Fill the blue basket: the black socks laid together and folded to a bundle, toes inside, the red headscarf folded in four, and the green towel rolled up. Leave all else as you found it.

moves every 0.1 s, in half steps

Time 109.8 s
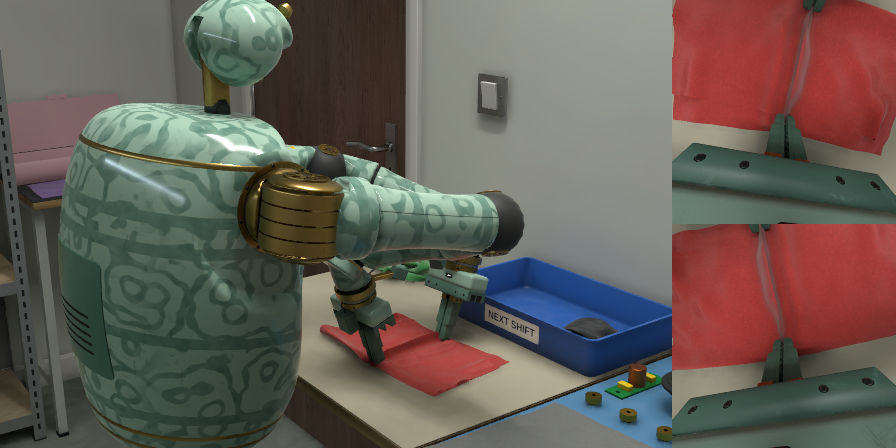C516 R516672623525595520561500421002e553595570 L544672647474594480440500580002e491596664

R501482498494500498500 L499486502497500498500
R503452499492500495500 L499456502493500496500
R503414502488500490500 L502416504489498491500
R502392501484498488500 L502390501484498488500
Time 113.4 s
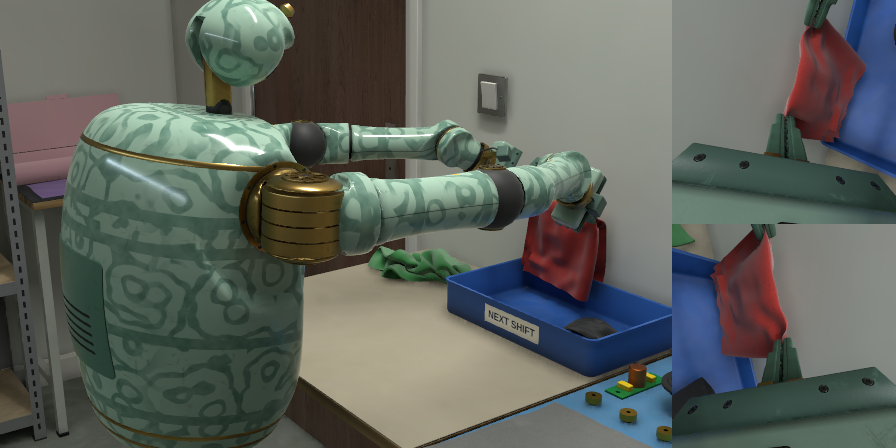C516 R619621671545554571548418532002e553586573 L598620702583554514452582469002e481587682

hold
R493514496497500505500 L493514496497500505500
R487528491492500512500 L487530491494500510500
R475544487488500519500 L476546485489500517500
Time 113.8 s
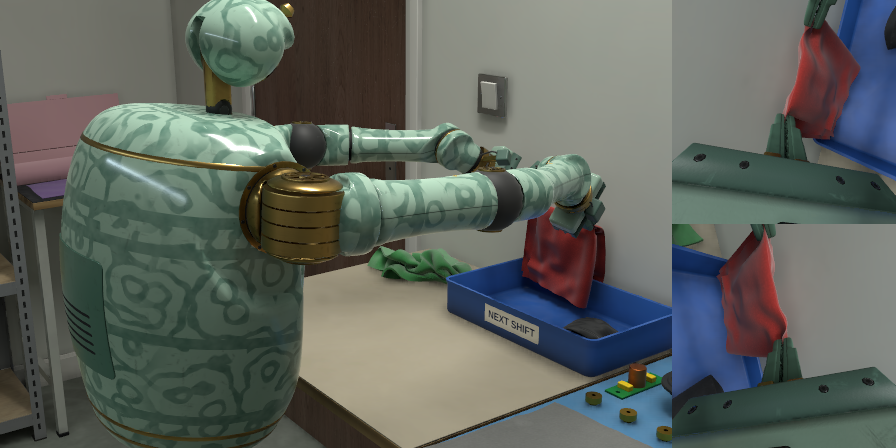C516 R617625670542559569552422535002e552587573 L596624701580558512448579466002e481588682

R465552480486500522500 L468554479486500522500
R460556474485500524500 L461558475484500525500
R459554471484498525500 L460556474484500525500
R457552470482498524500 L458554473484500525500
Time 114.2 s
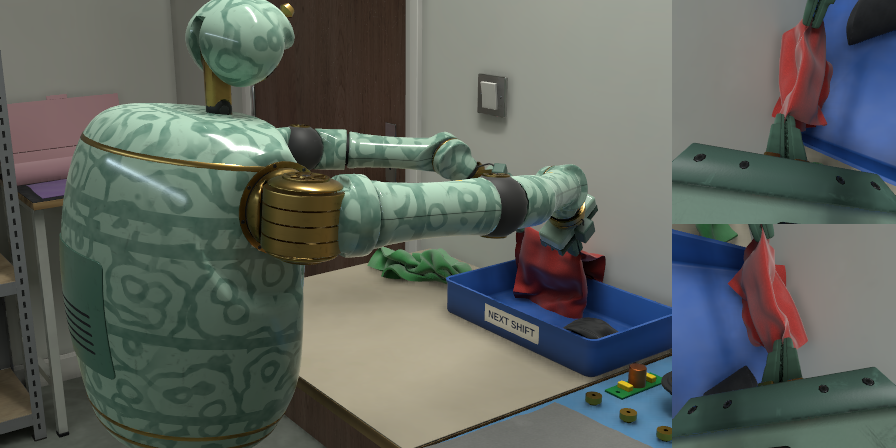C516 R610637665531572562564436542002e554588571 L589636696569572505436564458002e480590684

R455550471482500524500 L458554473484500525500
R455550471484500525500 L456554472483500527500
R456552472483500527500 L456552472483500527500
R456552472483500527500 L457552470484500525500
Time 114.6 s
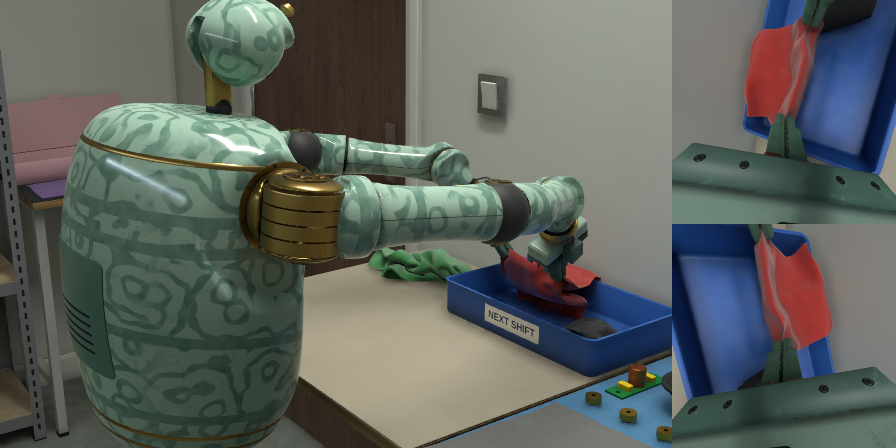C516 R601648659517584552574454549002e554590569 L580648690555583496426546451002e479592684

R456552472484498525500 L456554472484500525500
R456552472484498525500 L458556473484502525500
R460552474484500525500 L460554474484502525500
R463550476484500521500 L465550477486500522500
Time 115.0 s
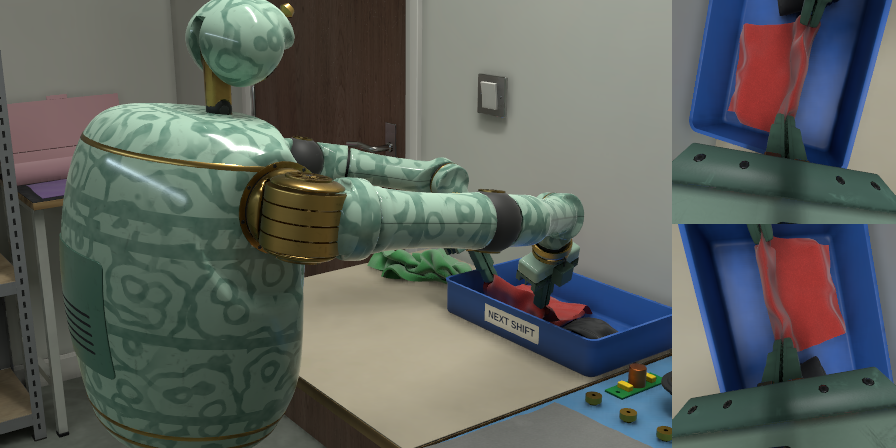C516 R593659653501591542581474553002e552594572 L572659685540591485419526447002e480595682

R468544479486500517500 L470544481487500520500
R475536484490500515500 L476536485492500516500
R484526488492500512523 L483528489494500513523
R491514492496500507500 L492514495
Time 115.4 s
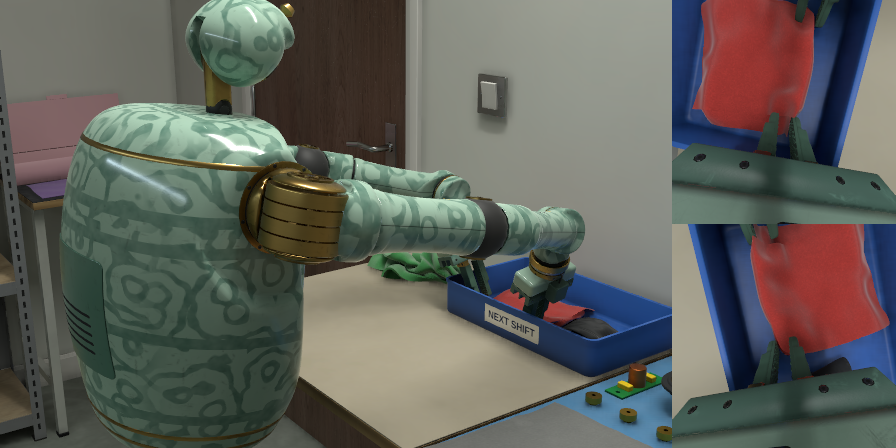C516 R588666651492593536583486555025e548598576 L568667682530593479417515446025e482598678

hold
hold
R500494500 L498494499
R499476502 L498476499
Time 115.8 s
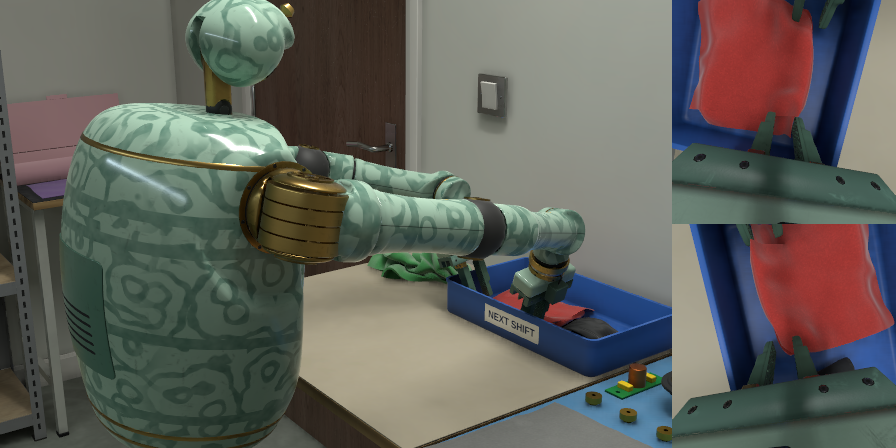C516 R588666651492593536583486554025e547598577 L568666682530593479417514446025e482598678

R500452500 L498454499
R501424498 L498428499
R500404500502502501503 L498412499498496499500
R499394502508516505500 L499402502493472496500
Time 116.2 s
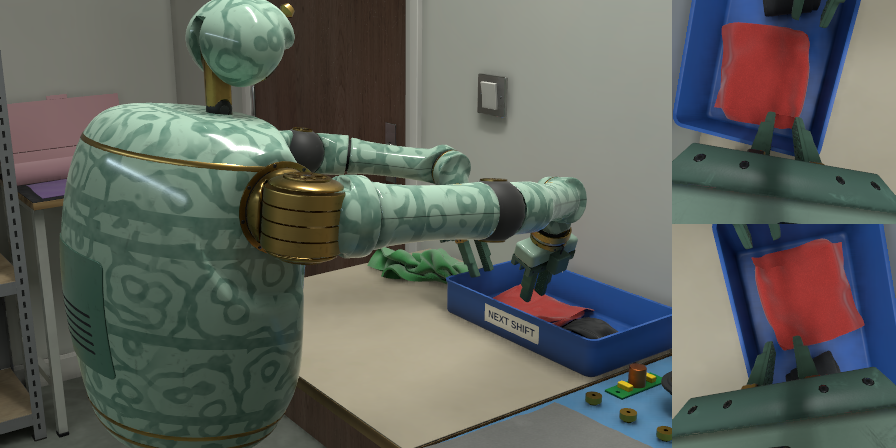C516 R588650651492593537584486553028e553590571 L568651682531593480419515443025e480591683

R498394503517534511509 L497400501488446490508
R494396506523546512500 L494400501484430485500
R485406512526550515508 L490406505481422481515
R467450526526552515500 L474442522479418482500
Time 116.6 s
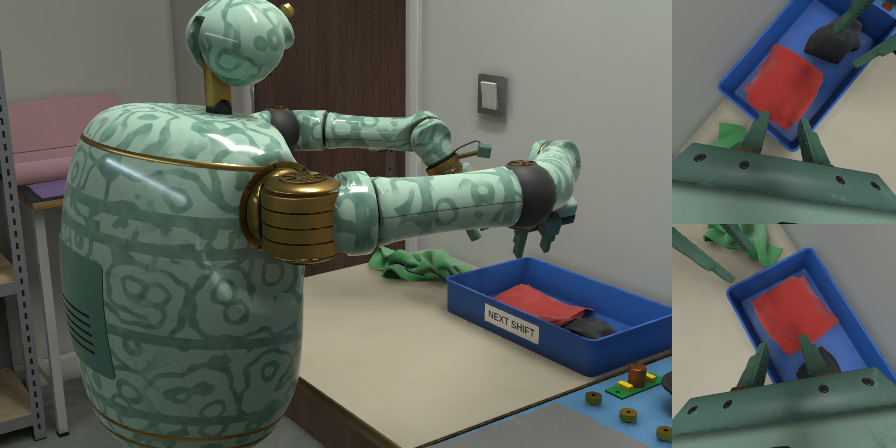C516 R586630652499585553597488520043e561581557 L566632683550586491460514410040e469583694

R450500541526552515505 L460484536479420482504e430514546
R443538544524548515500 L458524540482426484500e438534534
R451546540522542514500 L464542534484436485500
R463542528520534510500 L473544523488448490500
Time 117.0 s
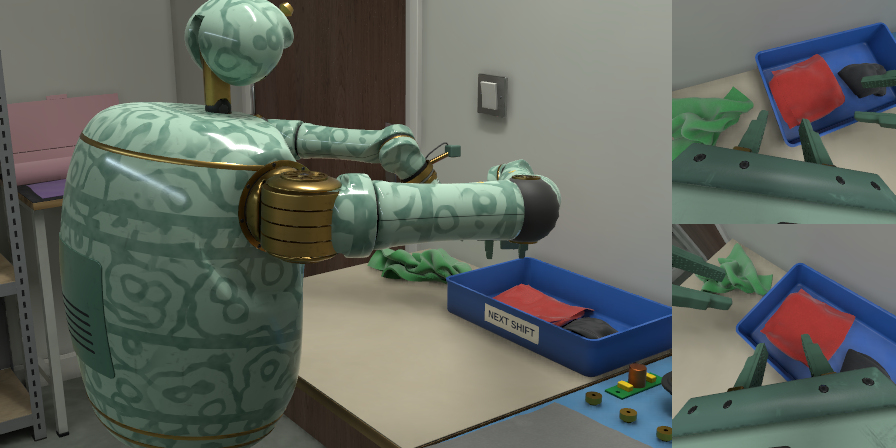C516 R576637661511575565599497487048e561585555 L558637691560580509509504400044e456588702

R472532518515524507500 L479534518490462494500
R485518509508514505500 L489518510495480497500
L493506503498492499500
L498500499
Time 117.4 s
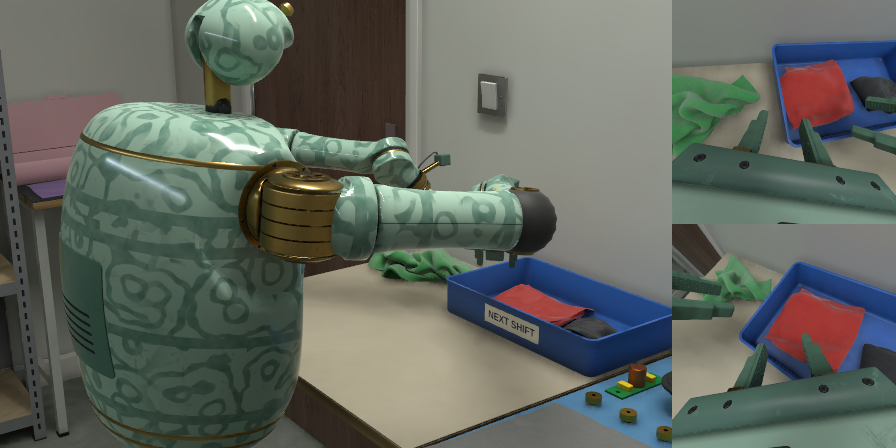C516 R573641663514572568598500479048e561590555 L556640692560579514523500403044e454591703

L498500499500500500500
hold
hold
B500504500
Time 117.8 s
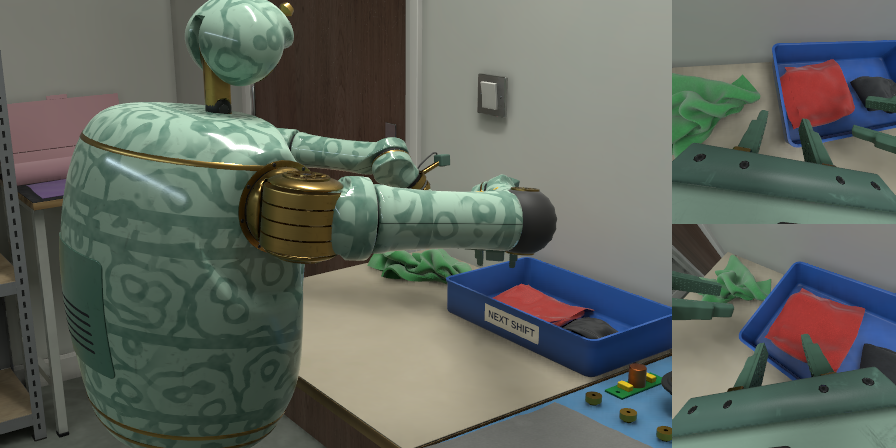C516 R573641663514572568598500479048e561590555 L556640692560579514522500403044e453591703

R498498499 B499513500
B498523500
B497532500
B497539500
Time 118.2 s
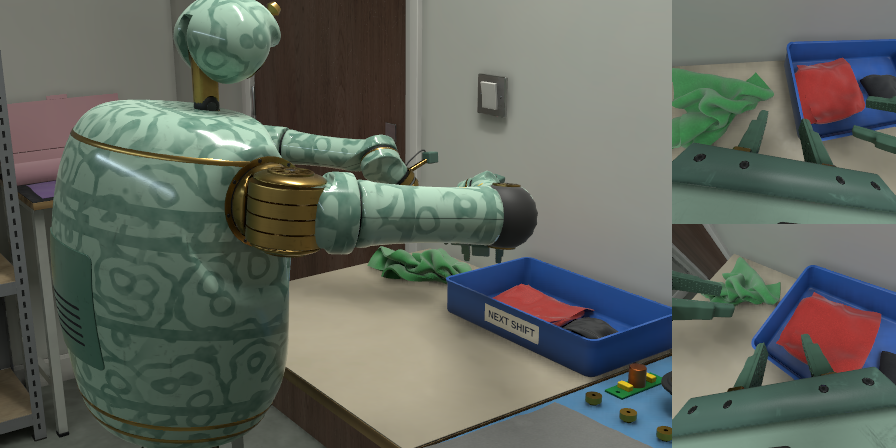C516 R566641671514572568598500479048e555590562 L550640701560579514522501403044e448591709

B496546499
B496552499
B495557500
B495559500
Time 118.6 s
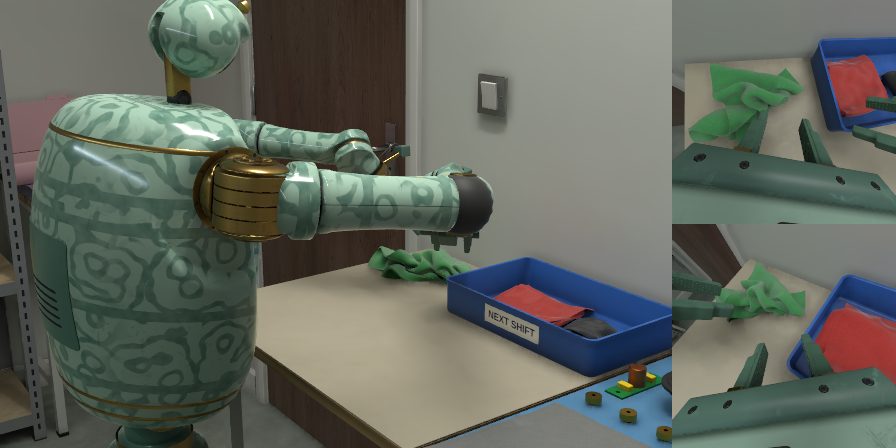C516 R553641689514572568598500479048e543590578 L536640718560579514522500403044e436591726

B495560500
B495558500
B495555500
B496551500
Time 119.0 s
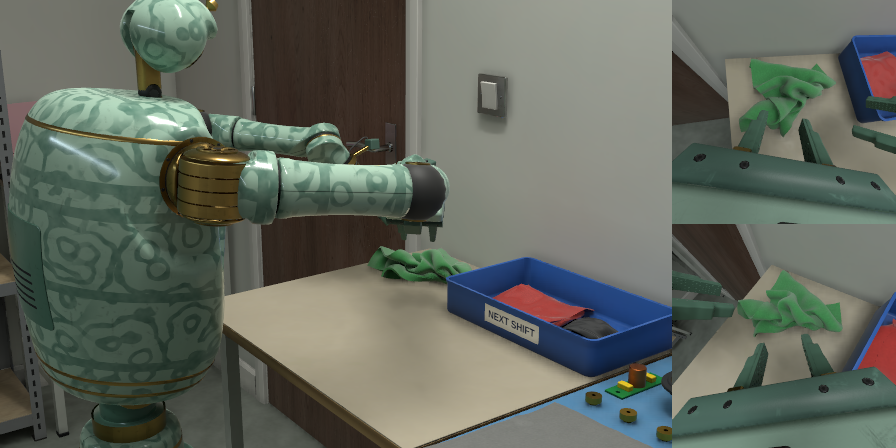C516 R539641707514572568598500479048e528590597 L522640737560579514522500402044e421591745

B496546499
B497539499
B497530500
B498521500
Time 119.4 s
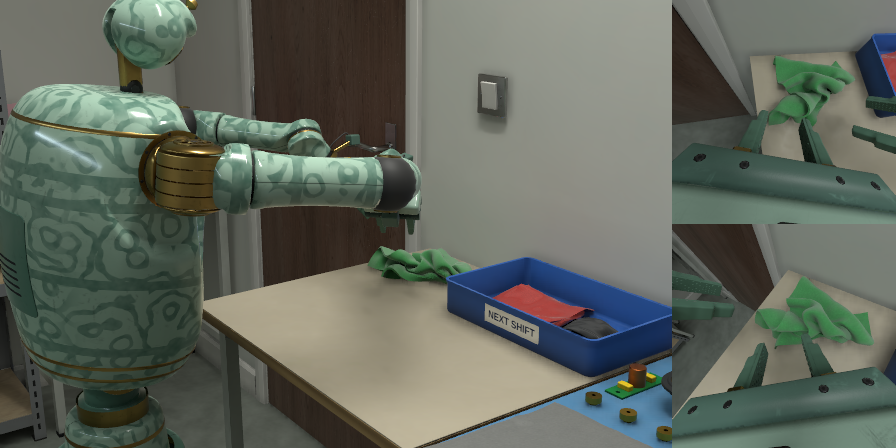C516 R529641719515572568598500479048e518590610 L513640749560579514522500402044e411591758

B499511500
hold
hold
hold
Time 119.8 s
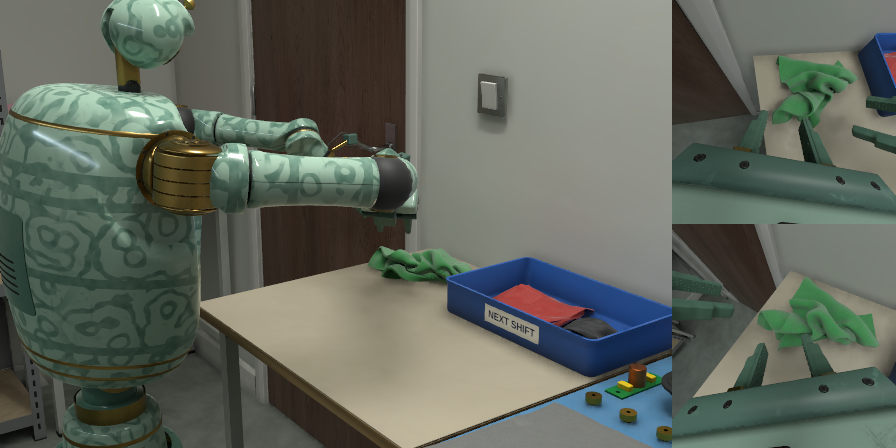C516 R529641720515572568598500479048e516590612 L512640750560579514522500402044e409591760

hold
hold
hold
R500500500 L501500498
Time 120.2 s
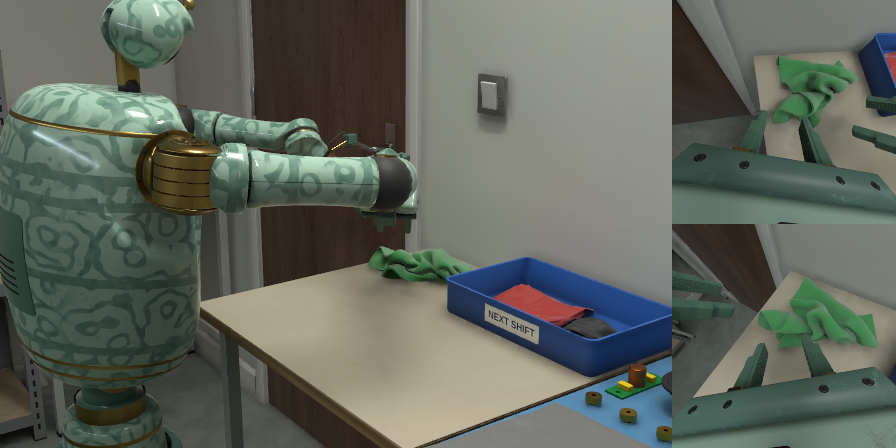C516 R529641720514572568598500479048e516590612 L512640750560579514522500402044e409591760

R500512504 L503512499
R501528510 L507528500
R502546515 L514546500
R504554519 L520558498
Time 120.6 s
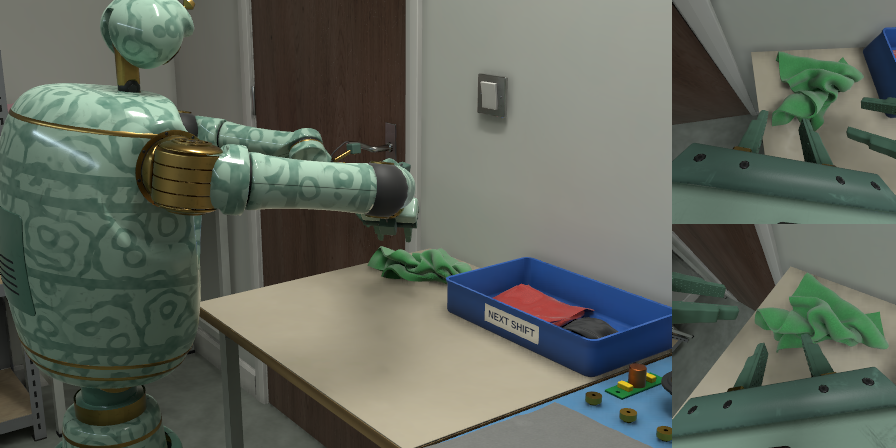C516 R529648723514572568598501479048e515593615 L514647750560579514522500402044e411594759

R503560521 L518564497499500497500
R503560521 L518562497
R502560520 L517562499
R501560517 L517562499
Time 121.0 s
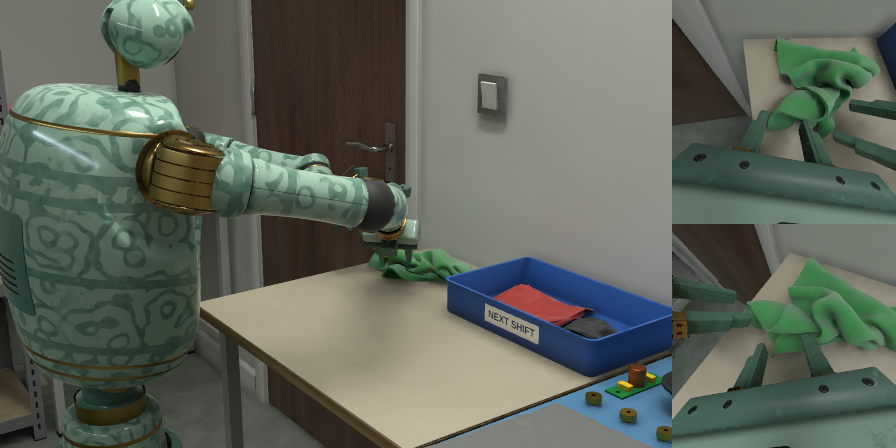C516 R530660727514572568598500479048e510601621 L518661750561578514522500402044e415602755

R501558513 L512558500
R500550507 L507550497501500498500
R501538503 L501540498
R500528500 L501528498
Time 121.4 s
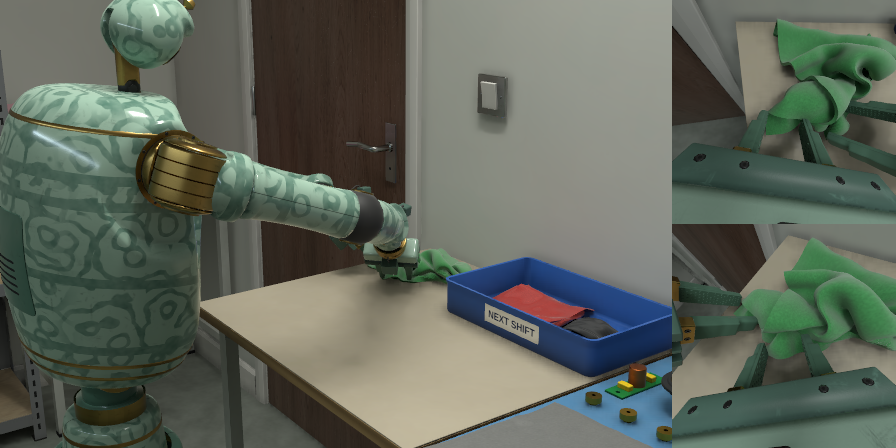C516 R531670729515572568598500479048e505607625 L520671749561578514522500402044e417608751

R498516499 L500516500
R499514497499500502495 L500506500500500500495
hold
R498514499498500503490 L500506500499498502490
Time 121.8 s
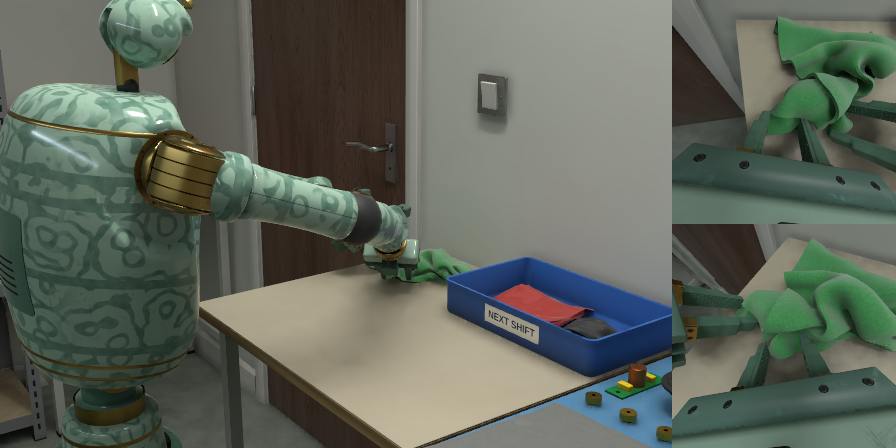C516 R531670729515571569598499479035e505608626 L520671749562577514522501402033e417609750

R497516498 L500506500499498502490
R496516500498498503490 L500506500497498501490
R496516500498498503490 L500508500497498501490
R494516498496498502490 L500508500499498502490
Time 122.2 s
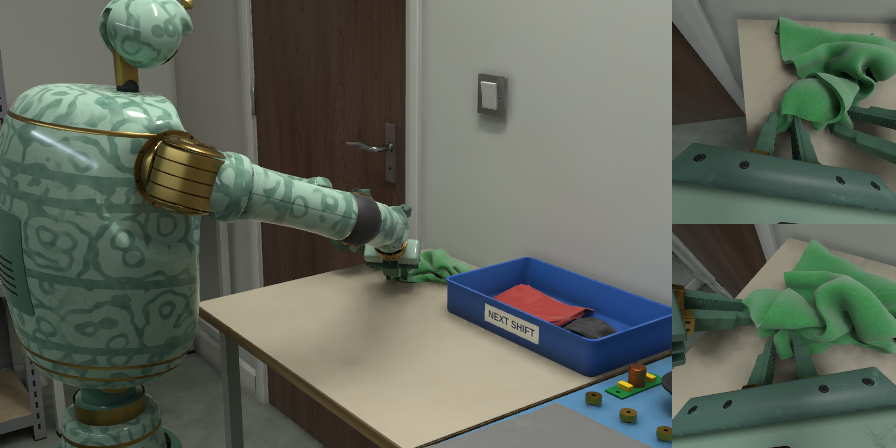C516 R531670729515571569598499480025e505608626 L520671750562577515523500403014e417609750

R494516498496498502490 L500508500499498502490
R496518500498498503492 L501508498499498502493
R496518500498498503492 L499508497499498502494
R494518498496498502494
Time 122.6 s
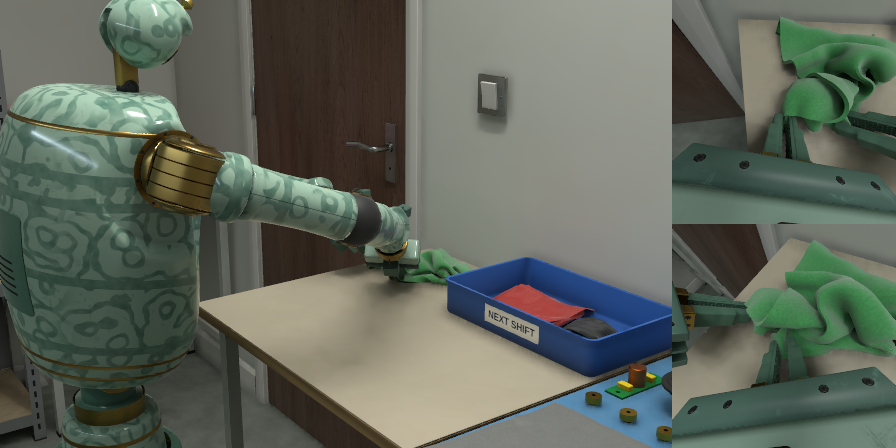C516 R531670729514570570598499482009e505608626 L520671749561577516525501403006e418609750

R495518497495500504494
R497518498495500504495
R497518498496500502495
hold
